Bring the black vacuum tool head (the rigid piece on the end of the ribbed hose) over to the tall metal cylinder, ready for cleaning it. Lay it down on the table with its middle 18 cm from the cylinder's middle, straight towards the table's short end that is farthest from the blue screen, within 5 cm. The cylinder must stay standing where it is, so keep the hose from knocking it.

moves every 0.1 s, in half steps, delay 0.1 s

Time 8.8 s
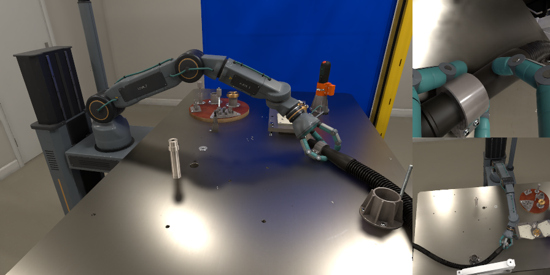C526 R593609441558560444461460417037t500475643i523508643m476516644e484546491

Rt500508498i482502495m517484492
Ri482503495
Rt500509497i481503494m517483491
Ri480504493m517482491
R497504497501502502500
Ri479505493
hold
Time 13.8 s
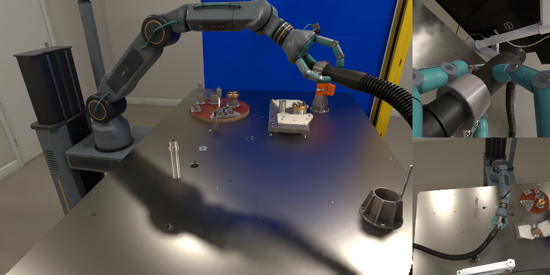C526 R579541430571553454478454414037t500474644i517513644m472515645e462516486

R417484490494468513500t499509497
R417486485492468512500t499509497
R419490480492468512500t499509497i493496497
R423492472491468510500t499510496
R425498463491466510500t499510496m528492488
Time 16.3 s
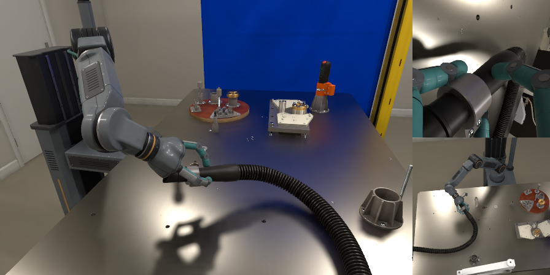C526 R490593393568564535573438471036t500474645i518512644m473515645e423521439

R398554486502490499500t499509497
R408544478500494500500t499509497
R418536472t499509497
R432528473500500500500t499509497
R443520475t499509497i490500497m525488488
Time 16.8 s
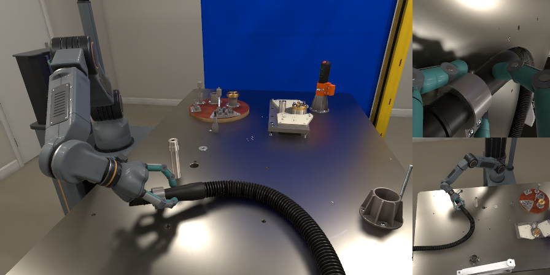C526 R469605389567563538573438473037t500474645i518513644m474516645e413526433

R456516481500500500500t499509497
R469512486503500501500t499509496
R479508491t499509496
Rt499508496i488499496
R498500501499500503500t499508497m524486488
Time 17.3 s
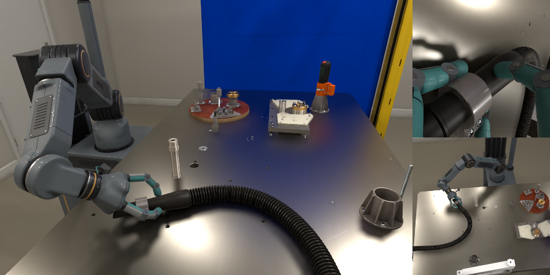C526 R461608385569562538572437471038t500475645i520514645m474517645e408530429

Rt499508497
Rt499508497
Rt499508497i489497496m523487489
R500494500t499504499i494499499m512493496
R500486500500500500500t500499500i500501500m500500501
R502478499t500498500i502501500m498501500
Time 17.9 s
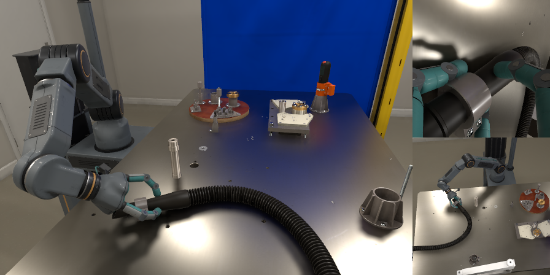C526 R461608384569562538572437471038t500474645i520513645m474517645e408530429

R500476500t500499500i501501500m501500500
R501478502i502501500m500501499
R501482502t500496500i505503501m499502500
R501480502t500480500i518510501m486509500
R501474502t500467500i526514502m475515500
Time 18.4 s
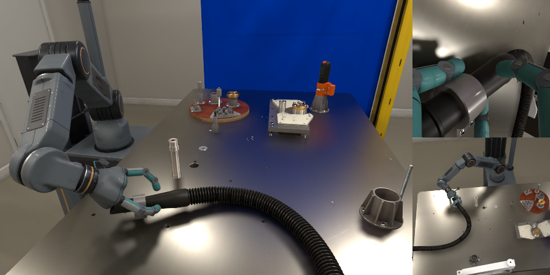C526 R461603384569562537572437470048t500469646i523515645m468519646e407528430

R501458502t500467498m476513499
R499444503t500485500i514506500m491505500
R498424507499502503500t500500501m501499500
R496408512498508505500t500507502i503501500
R492400518495514510500
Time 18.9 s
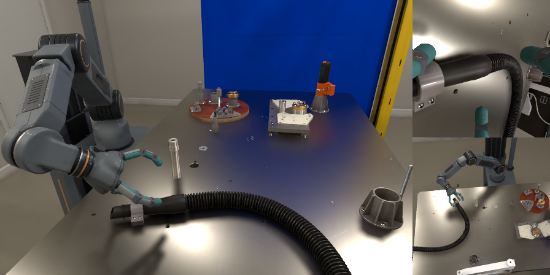C526 R461592385569563537572438470101t500439646i548528647m449530646e407524433

R490404523494520513500
R490416525494518511500t500501500
R490432525497512508500
R492456518500506504500
R495478510
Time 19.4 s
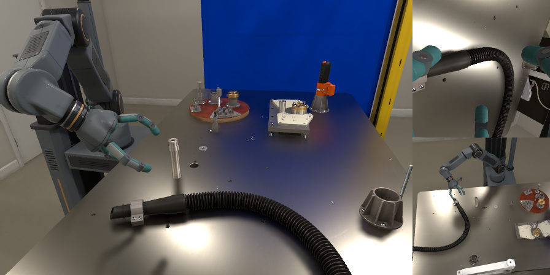C526 R459573389568569526573442464099t500443647i549528647m450529646e405510447

hold
R501498502500500500500
hold
hold
hold
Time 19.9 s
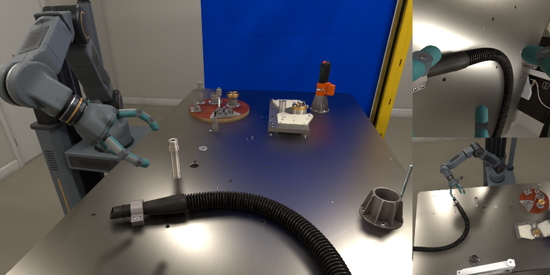C526 R458572390567569526573443463098t500443647i549528647m450529646e405508449

hold
hold
hold
hold
hold
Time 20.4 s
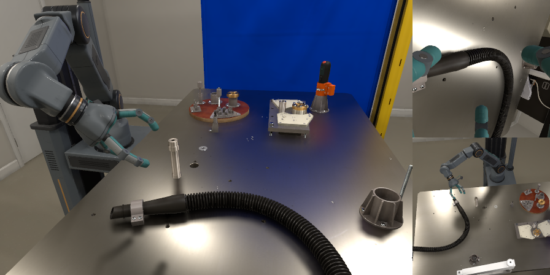C526 R458572390567569526573443463098t500443647i549528647m450529646e405508449

done
